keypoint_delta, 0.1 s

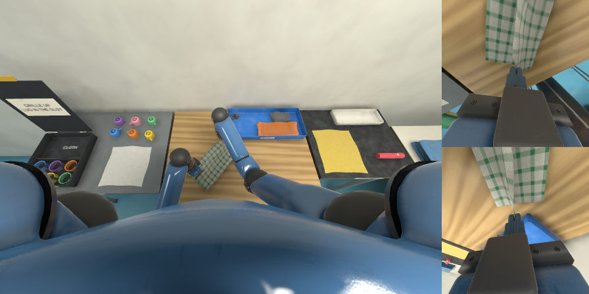R 38 739 425, 19 98 2, -77 14 62, 2. L -122 734 220, 14 99 1, 78 -10 -62, 2. Base. Head 0 63. Camera 1627, 0 89 45, 100 0 0

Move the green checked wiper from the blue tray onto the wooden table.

R464534522516494498524496492 L468537535509495476516498470 B500500500 E499499
